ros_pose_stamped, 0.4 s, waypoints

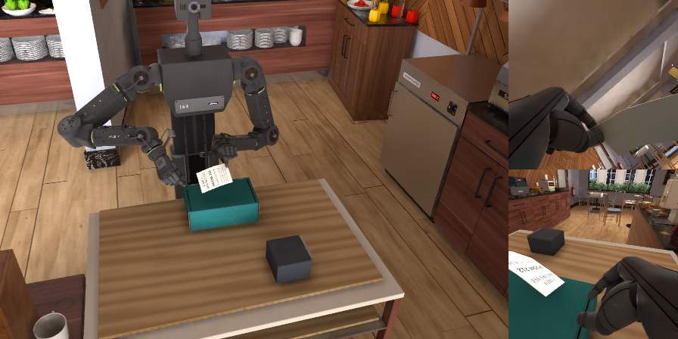R 437 -125 163, 10 60 -80, 99 -13 2, 10, tips 12 23 105, 13 56 105, 5 36 62, -8 34 55, -18 33 50. L 445 29 206, 94 -4 -35, -35 2 -94, 0, tips 13 -37 104, 14 -46 105, 6 -38 53, -9 -35 47, -18 -34 43. Base. Camera 1715 -260 1073, -79 24 -56, 28 96 2
right_pose: {position: {x: 0.4365, y: -0.1254, z: 0.1628}, orientation: {x: -0.712, y: -0.627, z: -0.245, w: 0.202}}
right_gripper: {position: 0.0105}
right_thumb: {thumb_x: 0.0122, thumb_y: 0.0228, thumb_z: 0.1048}
right_index: {index_x: 0.0126, index_y: 0.0556, index_z: 0.1051}
right_middle: {middle_x: 0.0054, middle_y: 0.0363, middle_z: 0.0622}
right_ring: {ring_x: -0.0082, ring_y: 0.0337, ring_z: 0.0552}
right_little: {little_x: -0.0179, little_y: 0.0327, little_z: 0.0500}
left_pose: {position: {x: 0.4455, y: 0.0294, z: 0.2058}, orientation: {x: -0.568, y: 0.592, z: -0.411, w: 0.396}}
left_gripper: {position: 0.0000}
left_thumb: {thumb_x: 0.0127, thumb_y: -0.0375, thumb_z: 0.1040}
left_index: {index_x: 0.0141, index_y: -0.0457, index_z: 0.1046}
left_middle: {middle_x: 0.0057, middle_y: -0.0380, middle_z: 0.0529}
left_ring: {ring_x: -0.0086, ring_y: -0.0355, ring_z: 0.0471}
left_little: {little_x: -0.0182, little_y: -0.0344, little_z: 0.0431}
base: {forward: 0.0000, left: 0.0000, turn_left: 0.000}

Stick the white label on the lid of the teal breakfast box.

right_pose: {position: {x: 0.4371, y: -0.1251, z: 0.1627}, orientation: {x: -0.711, y: -0.627, z: -0.246, w: 0.202}}
right_gripper: {position: 0.0107}
right_thumb: {thumb_x: 0.0123, thumb_y: 0.0227, thumb_z: 0.1048}
right_index: {index_x: 0.0122, index_y: 0.0560, index_z: 0.1052}
right_middle: {middle_x: 0.0054, middle_y: 0.0362, middle_z: 0.0623}
right_ring: {ring_x: -0.0082, ring_y: 0.0337, ring_z: 0.0550}
right_little: {little_x: -0.0181, little_y: 0.0327, little_z: 0.0498}
left_pose: {position: {x: 0.4410, y: 0.0258, z: 0.2044}, orientation: {x: -0.568, y: 0.593, z: -0.413, w: 0.395}}
left_gripper: {position: 0.0003}
left_thumb: {thumb_x: 0.0139, thumb_y: -0.0486, thumb_z: 0.0996}
left_index: {index_x: 0.0156, index_y: -0.0361, index_z: 0.1006}
left_middle: {middle_x: 0.0057, middle_y: -0.0379, middle_z: 0.0528}
left_ring: {ring_x: -0.0089, ring_y: -0.0349, ring_z: 0.0475}
left_little: {little_x: -0.0180, little_y: -0.0347, little_z: 0.0432}
base: {forward: 0.0001, left: 0.0000, turn_left: 0.000}
